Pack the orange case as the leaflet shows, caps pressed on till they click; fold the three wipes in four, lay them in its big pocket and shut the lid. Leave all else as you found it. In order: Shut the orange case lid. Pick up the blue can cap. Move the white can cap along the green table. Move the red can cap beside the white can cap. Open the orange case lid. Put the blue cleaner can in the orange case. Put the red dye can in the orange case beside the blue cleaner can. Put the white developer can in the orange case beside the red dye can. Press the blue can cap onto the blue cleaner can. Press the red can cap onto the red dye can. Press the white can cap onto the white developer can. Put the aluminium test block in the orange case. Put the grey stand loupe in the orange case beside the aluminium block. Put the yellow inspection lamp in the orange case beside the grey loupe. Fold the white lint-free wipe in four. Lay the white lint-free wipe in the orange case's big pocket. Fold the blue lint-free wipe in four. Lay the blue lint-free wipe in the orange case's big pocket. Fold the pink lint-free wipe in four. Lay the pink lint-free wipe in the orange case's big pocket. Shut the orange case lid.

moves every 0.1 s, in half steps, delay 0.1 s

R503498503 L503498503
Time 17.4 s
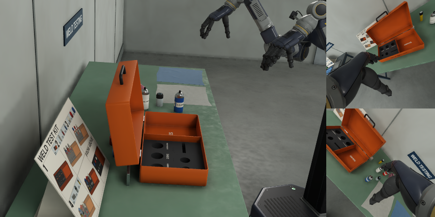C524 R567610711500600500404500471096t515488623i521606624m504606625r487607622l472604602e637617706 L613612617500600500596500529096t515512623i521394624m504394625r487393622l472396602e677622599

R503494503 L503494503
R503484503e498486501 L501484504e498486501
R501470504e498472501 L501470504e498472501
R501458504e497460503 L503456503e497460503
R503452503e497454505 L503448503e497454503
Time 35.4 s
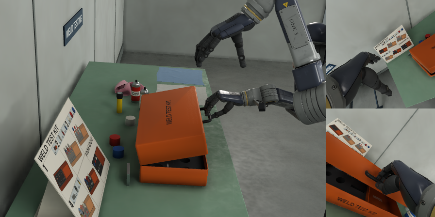C524 R556665614437578499422437499007t515534624i522555626m504556625r488556622l472552609e661671666 L543581512500600500600500500096t515512623i521394624m504394625r487393622l472396602e599591477

R517532502500502503500e509486526
R517532502500500503500e506486526
R514534501501500504500e508488519
R514534501e509490514
R513532503500500503500
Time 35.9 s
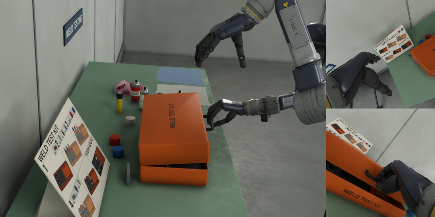C524 R559674614434575500425434500007t515534624i522555626m504556626r488556622l472552609e664667673 L543581512500600500600500500096t515512623i521394624m504394625r487393622l472396602e599591477

R510530502500500503500
R510526502500502503500
R507520502
R507514502
R507508502500500500500
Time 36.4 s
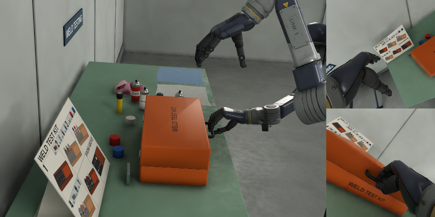C524 R560681614432573500427432500007t515534624i522556626m504556626r488556622l472552609e666666675 L543581512500600500600500500096t515512623i521394624m504394625r487393622l472396602e599591477

R504506502
Ri498486494m501493497
hold
Rt501515495i498489496m501494498
Rt500505499i500496499m500498500r500499500
Rt500499500i501501500m499501500r500501500l500501500
Rt500498500i501502500m499502500r500502500l500503500
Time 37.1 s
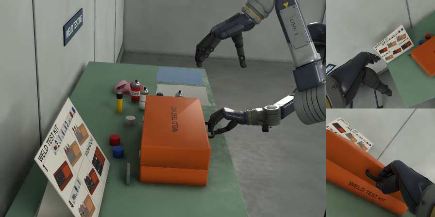C524 R561681614431573500427431500008t515535624i521557626m504558626r488557622l472552609e666665675 L543581512500600500600500500096t515512623i521394624m504394625r487393622l472396602e599591477

Rt500497499i501503499m500503499r500504500l500504500
Rt500496500i500503500m500504500r500504500l500505500
Rt500489500i500513499m501510499r500512500l500516500
Ri500514499m500512499r500510499
Ri499509499m500508499r500508499
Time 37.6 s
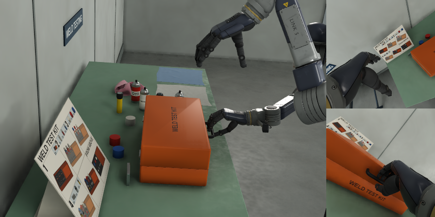C524 R561682614432573500427432500024t514527624i522567626m504566626r488567622l472563610e666665675 L543581512500600500600500500096t515512623i521394624m504394625r487393622l472396602e599591477

Ri499502500m500503500l500507500
Rr500501500
hold
Ri500499500
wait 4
R500500500
hold
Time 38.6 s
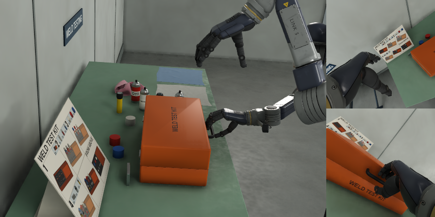C524 R561682614432573500427432500035t514522624i521571625m504572625r488572621l472573610e666665675 L543581512500600500600500500096t515512623i521394624m504394625r487393622l472396602e599591477

hold
hold
R513488500t501491501i500509500m500509500r500509500l501509500 L496512514500502500500t500492501i500508501m500508500r500509500l500506503e502500499
R524474501t501483501i500518500m500517500r500515501l501515500 L489526527500506500500t500489501i500512501m500512500r500512500l500509505e506500495
R529460507500500497500t500483500m500516500r500515501 L482538541500510500500t500488501i500513501m500512500r500512500e508504491
R530450514501500492500r500511500 L478546549500512500500t500497500i500504500m500499500e508502491
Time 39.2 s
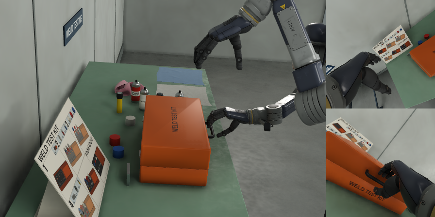C524 R563679613432573500427432500050t515515625i521579625m504579626r488579622l473582610e666665676 L542584515501600500600499498089t515505624i521402626m504400625r488401622l472401605e600591476

R518444524500500484500m500504500l500504499 L475552555500512500500t500489501i500504501m500502500r500506500l501505502e502502499
R503444532501500479500 L475552555501512502500t500496500i500502500m500504500r500503500l501501501e489520506
R493446535501500476500 L475550555501512502500t500496500i500503500m500505500r500503500l500503501e479530515
R485452536500500474500 L474552553500512500500m500505500e474530522
R480462532501496476500e471550428 L477548548500512500500t500491500i500503500e477528519
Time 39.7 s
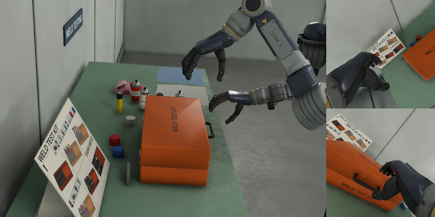C524 R566665621444583500417444500070t515504624i521589625m504589626r488590622l473591609e666664677 L534597529500600500599500486071t515495625i521410626m504408625r488409622l473407608e598594477

R476470530502494480500e469558388 L480542542501510502500t501479499i500508500m500505500e483524517
R476476528504494486500e463556362 L487534537501508502500t500497500i500501500m500501500
R480484519504492492500e466540365 L490524526500506500500t500508500i500498500l500497499
R487500516501494492500e474522366 L493518519500506500500t499514500
R492508515501496492500e471506337 L494516518
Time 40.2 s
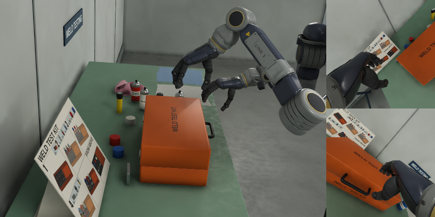C524 R560658628459591499409459495071t515504624i521589625m504590626r488590622l473591609e657678647 L529608540501600500597499478061t515488625i521413626m504411625r488410622l473411609e593600482

R486500514503496495500e452488329 L494514518500504503500
R480490514503496497500e438476372 L494514515501504502500
R479492515502494496500e432474418 L493520519500504500500
R465498524504488492500e408468439 L485532536500508500500e482524523
R452500532504484489500e385460455 L478544549500512500500e477534532
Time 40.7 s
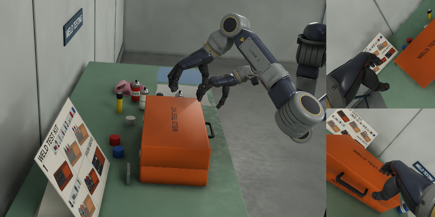C524 R556658631465594498407465490071t515504624i521589625m504590626r488590622l473591609e644675612 L526613545500600500597500474070t515496624i521411626m504411625r488410622l473409609e591603484

R444500536504482489500e383456478 L475550555500512500500
R444500539504482489500e392456499 L475552555498512501500
R445500538505482488500e404458512 L475550555500512503500
R447500536505482488500e414458522 L478550555501512502500
R446500535504482489500e422458528 L477552553500512500500
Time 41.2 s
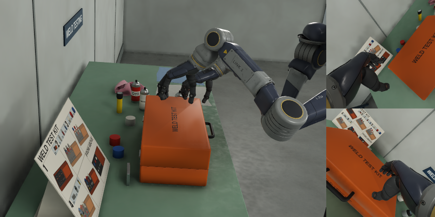C524 R541659640476597496407476473071t515504624i521589625m504590626r488590622l473591609e614663607 L519627559500600500593500463070t515496624i521411626m504411625r488410622l473409609e586610493

R444500536504484489500 L474552553500512500500
R444500536504484489500 L475552555501512502500
R444500536504482489500 L475552555501514502500
R446500535505482488500 L477552553500514500500
R447500533505482488500 L477550550498512501500
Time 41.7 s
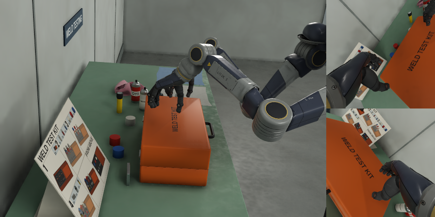C524 R525659650489599497411489456071t515504624i521589625m504590626r488590622l473591609e595651617 L511642574501600500588500452070t515496624i521411626m504411625r488410622l473409609e581617504

R451500528504484492500 L479546546500510503500
R458500525502488493500 L482538541501508502500
R468500518502490493500 L489528530501508502500
R479498512502492496500 L493520519
R491498505 L498508510
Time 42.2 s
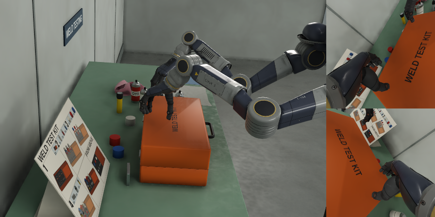C524 R513660658500600499417499444071t515504624i521589625m504590626r488590622l473591609e585640630 L505654586500600500582499443070t515496624i521411626m504411625r488410622l473409609e579620515

R500498500501500502500 L501500502500500500500
L503498497
hold
hold
hold
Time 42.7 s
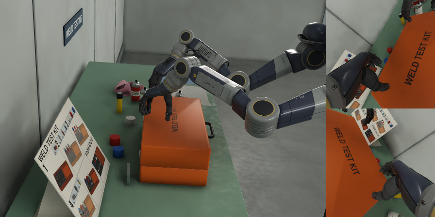C524 R511660658500600500418500443071t515504624i521589625m504590626r488590622l473591609e584639631 L505655587500600500582500443070t515496624i521411626m504411625r488410622l473409609e579621516

L504498499
R503498497 L504496499
hold
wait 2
R504494499e497490497 L503494497e499490498
R504482499e497478497 L503482497e499478498
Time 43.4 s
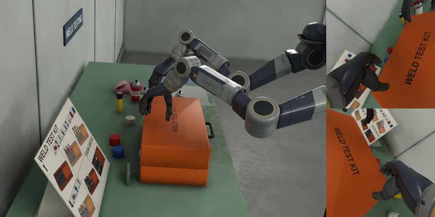C524 R511660658500600500418500443071t515504624i521589625m504590626r488590622l473591609e584639631 L505655587500600500582500443070t515496624i521411626m504411625r488410622l473409609e579621516

R502468499e498466501 L503468500e500468503
R502464499e500462503 L503464500e499466506
R502474499e500472503 L504474499e500474503
R503490497
L502498499
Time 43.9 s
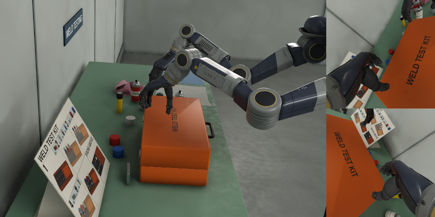C524 R511653658500600500418500443071t515504624i521589625m504590626r488590622l473591609e584631630 L505648587500600500582500443070t515496624i521411626m504411625r488410622l473409609e579613516

R502498499
hold
hold
B501499500
B508496500
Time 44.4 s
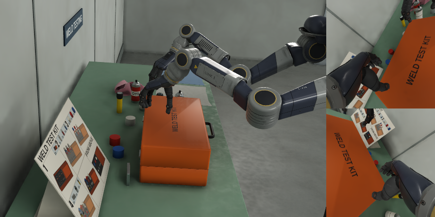C524 R511653658500600500418500443071t515504624i521589625m504590626r488590622l473591609e584632630 L505648587500600500582500443070t515496624i521411626m504411625r488410622l473409609e579613516

B518490499
B529485499
B537480499
B542477499
B543477499
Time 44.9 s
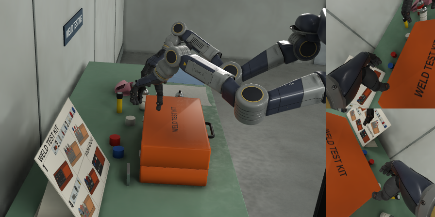C524 R500653664500600500418500443071t515504624i521589625m504590626r488590622l473591609e572631637 L494648593500600500582500443070t515496624i521411626m504411625r488410622l473409609e567613522

B541478498
B536480498
B528485499
B518490500
B508496500
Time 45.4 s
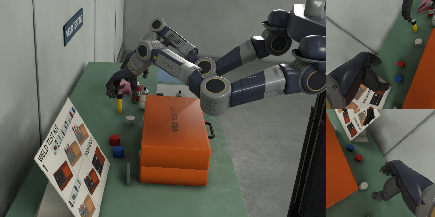C524 R479653677500600500418500443071t515504624i521589625m504590626r488590622l473591609e552632648 L472648606500600499582499442070t515496624i521411626m504411625r488410622l473409609e546613534

hold
hold
hold
hold
hold
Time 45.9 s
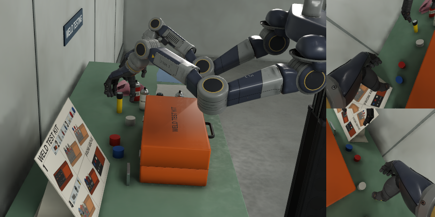C524 R478653677499600500418500443071t515504624i521589625m504590626r488590622l473591609e550632649 L471647606500600500582500442070t515496624i521411626m504411625r488410622l473409609e544613534

hold
hold
hold
hold
hold
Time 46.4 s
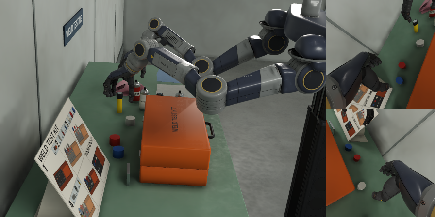C524 R478653678500600500418500443071t515504624i521589625m504590626r488590622l473591609e550632649 L471648606500600500582500442070t515496624i521411626m504411625r488410622l473409609e544613535

Lt500502500i500497500m500499500r500501500
Lt500507500i501492500m500495500r500516497l501507502
Lt500512500i502490500m501489501r501537482l504533498
Lt500514498i503486498m502485500r502546458l507552477
Lt500510498m502488499r502532452l505543456
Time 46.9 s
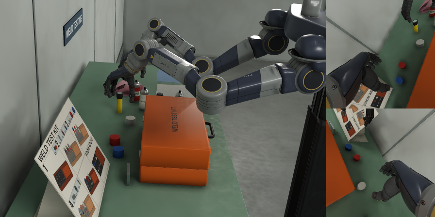C524 R478653678500600500418500443071t515504624i521589625m504590626r488590622l473591609e550632649 L471648606500600500582500442082t515502625i522404626m504406626r488427617l474419611e544613535

Lm501493499l502519457
Lr501502484l499501472
Ll500498489
Lr500501497l500499496
Ri500501500 Lr500500498l501500498
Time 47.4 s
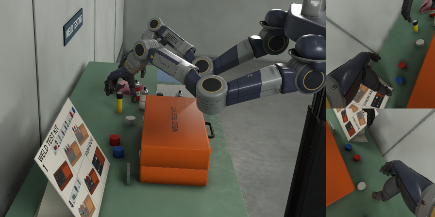C524 R478653678500600500418500443071t515504624i521589625m504590626r488590622l473591609e550632649 L471648606500600500582500442096t515512623i524394624m506394625r490460568l478461561e544613535

Rt500497501i500504501m500502500r500496499
Rt500492500i501510500m501507500r500477493l501487502
Rt501487499i502510500m502513500r501455472l505460494
Rt501487498i502509499m502514499r502457454l507448469
Ri502506500r502474453l504464452
Ri501505499m501505500r501493471l500488457
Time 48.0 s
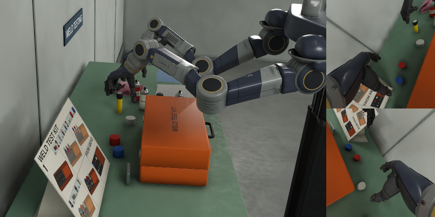C524 R478653678500600500418500443094t515492624i523601625m505601626r489547596l478550603e550632649 L471648606500600500582500442096t515512623i524394624m506394625r490460566l479461560e544613535

Rr501499490l500500480
Rr500500498l500501493
Rr500500499
Rl501501499
Rl501500499
hold
Rl500500499
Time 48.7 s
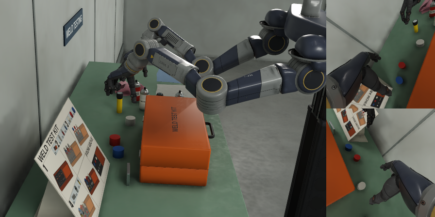C524 R478653678500600500418500443096t515488623i524604625m506606626r490540566l479539560e550632649 L471648606500600500582500442096t515512623i524394624m506394625r490460566l479461560e544613535

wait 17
R502512499t500514502i500492501m500492500 L502514499t500487501i500512501m500508500
R502526499t500517502i500488501m500488500 L503530497t500483501i500516501m500512500
R500542497m500489500 L502546496t500485501i500515501m500512500
R499550496t500505500m500489500 L501558494i500506500m500511500
R499554496t500502500i500496499m500495500 L501562494t500495500i500503500m500502500
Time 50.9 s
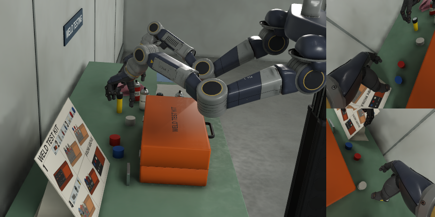C524 R477659678500600500418500443077t515503625i524592627m506596626r490540566l479539560e551634649 L471654606500600500582500442075t515497624i524409625m506404625r490460566l479461560e545616535

R500554497i500498500m500495500 L501562494t501489500i499506500m500504500r500500498l500499498
R503556497i500497500 L502562496t500498500i500501500m500501500r500500499l500499500e508524504
R502554496t500504500i500501500r500500499 L502562496t500503500m500503500r500500501
R499554496t500509500i500499500m500497499r500501498l500501498 L501562494r500500501l500500501
R500554497t500501500i500501500m500499500r500501500l501500500 L502562496
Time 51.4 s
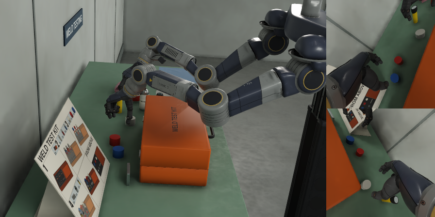C524 R477676677500600500418500443068t515506625i524590626m506589626r490540566l479539559e556641649 L470673605500600500582500442066t515493624i524413625m506410625r490460566l479460559e548626536

R500554497t499497500i500499500r500500501l500500501 L501562494t500501500
R500554497m500501500 L499560496
R500548497e501504504 L502554496
R502540499500498500500t500499500 L502546496
R500530497 L502534496
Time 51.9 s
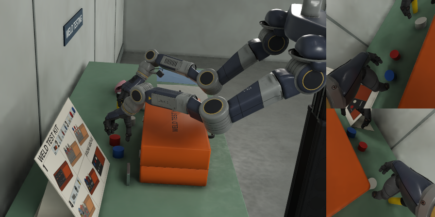C524 R476689676500600500418500443069t515505625i524589626m506588625r490540566l478539560e558644650 L469688604500600500582499442068t515495624i524412625m506411625r490460566l479460559e550631538

R502520499 L503524497501498502500
R502508499 L502512499
hold
R502498499
hold
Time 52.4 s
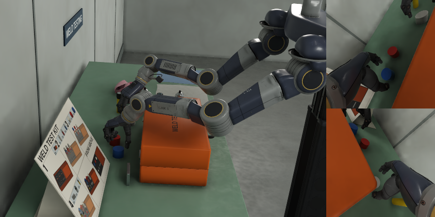C524 R476694676500600500418500442069t515505625i524589626m506588625r490540567l478539560e558644651 L469695603500600500582500443068t515495624i524412625m506411625r490460566l479460559e551634539

hold
hold
hold
R502496499 L504498499
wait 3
R504506499t500504499i500497499m500496500 L502506499t500498500i500501500
R504514499 L503514500t500491500i500504500m500504500r500500499l500500499
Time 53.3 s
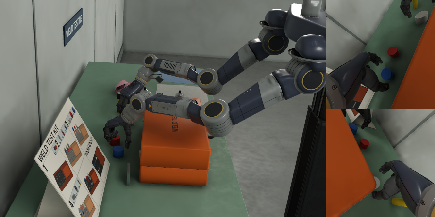C524 R476694676500600500418500442069t515505625i524589626m506588625r490540567l478539560e558644651 L469695603500600500582500443068t515495624i524412625m506411625r490460566l479460559e551634539

R504522499t500504500i500496500 L503522500t500496500m500503500r499500500l500501500
R502528499t500504500m500497500r500500499l501500499 L503526500t500493500i500504500m500504500r500500499
R502528499t500501500m500499500l501500500 L504526499t500501500i500501500r500500501e499500511
R504522499 L503522497
R504516499m500501500 L503516497t500503500i500499500
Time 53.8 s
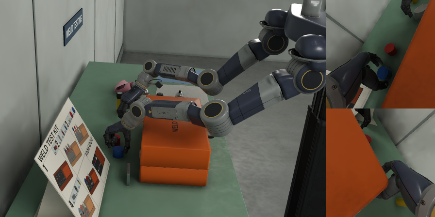C524 R476701676500600500418500442059t515511624i523584626m506583625r490540566l479539560e559645652 L469701604500600500582500443057t515488624i524417625m506415625r490460566l478461559e552635541

R503512497 L504510499
L503504500
hold
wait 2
Rt500506500i500496499m500495500 Lt500494500i500505500m500505500
hold
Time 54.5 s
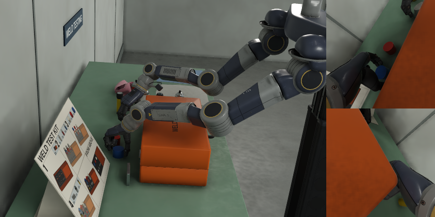C524 R476704676500600500418500442060t515510624i523584626m506584625r490540566l479539560e560646653 L469704604500600500582500443060t515491624i524416625m506416625r490460566l478461560e552635543

Ri500495500m500495500 Li500505500m500505500
Rt500504500i500495500m500495500 Lt500496500i500505500m500505500
Rt500503500i500495500m500495500 Lt500496500i500505500m501505500
Rt500503500i500495500m500495500 Li500505500m501505500
Rt500503500i500496500m500495500 Lt500496500i500505500m500505500
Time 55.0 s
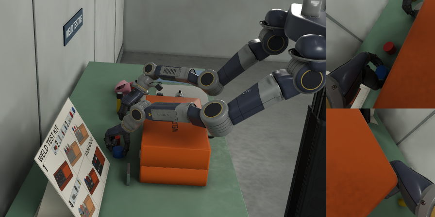C524 R476703676500600500418500442044t515517624i523576625m506576625r490540566l479539560e560646653 L469704604500600500582500443044t515483624i524424625m506424625r490460566l478461560e552635543

Rt500503500i500496500m500495500 Lt500496500i500505500m500505500
Rt500499500i500496500m501500500 Lt500501500i500502500m500505500
Ri500496500m500501500 Lt500493499i499503499m500503499r500500499
Rt500503500i501500500m500498499 Lt501485497i499506499m500505498r500500497l501499498
Rt501512499i500498500m499494499r500500498l500500498 Lt501481496i499507498m500506497l501499497
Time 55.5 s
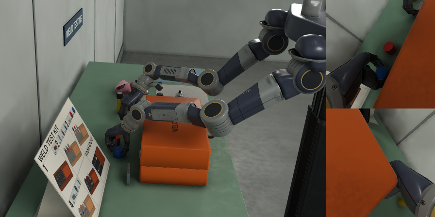C524 R476703676500600500418500442042t515516624i524571625m507574625r490540566l479539560e560646653 L469704604500600500582500443039t515482624i524428625m506428625r490460566l478461559e552635543

Rt501520497i499494499m500490498r500500497l500500497 Lt501486497i500505499m500505498r500500497
Rt501521496i499491498m500490497 Lt501486498i499508499m500507498r500500497l501500497
Rt501521496i499489498m500488497r500500497l501500497 Lr500500497
Rt501520495r500500497 Lr500500497l500500498
Rl501501498 Lr500500497l500500498
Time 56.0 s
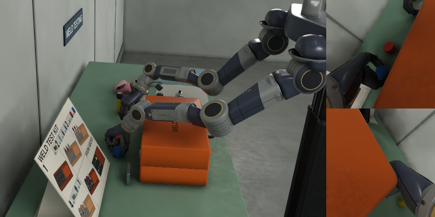C524 R476703676500600500418500442036t515521624i524571625m506572625r490540562l479539556e560646653 L469704604500600500582500443037t515480624i523428625m507428625r490460561l479461555e552635543

Rr500500497l500500498
Lr500499497l500499498
R503496500r500501497l500500498 L503486497
R503490500 L503468497
R501482502 L504444499r500499499l500499499
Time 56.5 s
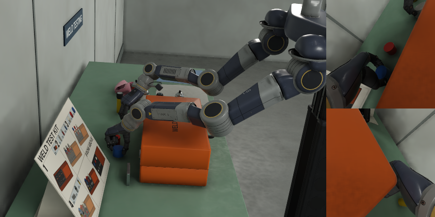C524 R476703676500600500418500442036t515521624i524571625m506571626r490540558l479540553e560646653 L469702603500600500582500443037t515480624i523428626m507428625r490459558l478460552e552635542

R503476500t502520495r500501498l500501499 L503424500
R503474500 L502414499
R501474502 L503412500r499499499l500499499
R504474505r499501499l500501499 L504412499e483462486
R506476508500502500500 L503412497r499499499e483460488
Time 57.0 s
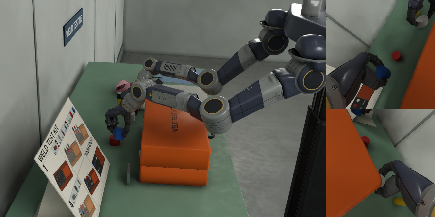C524 R476697677500600500418500442036t515521624i524571625m506571626r490541556l478541552e559645652 L469681604499600500582501443037t515480624i523428626m507428625r490458556l478458551e550630536

R506478511500504500500 L503412497r500499499e485460492
R509482514500504500500 L505414496
R513486518500504500500 L512424480500496500500
R514490520500506500500 L524442457500490500500
R514492520500506500500 L532460435500486500500t501485497
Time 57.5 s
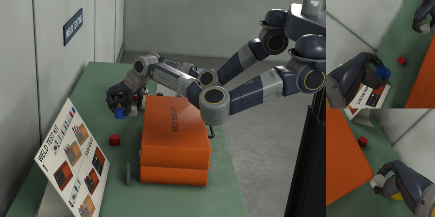C524 R478693681500600500416500445036t515521624i524571625m506571626r490542556l478541551e559645652 L471659601499600500583501445037t515480624i523428626m507428625r490457556l478458551e547620531

R515494518500506500500 L537474425500484497500t501483496i500508498m499508498e523500437
R515496518500506500500 L539484421500482497500t501481496i499510498m499509498
R517498520500506500500 L539488421500482500500t501480496
R517498520500506500500 L538488424500482500500
R518498519500508500500 L538486424499482498500
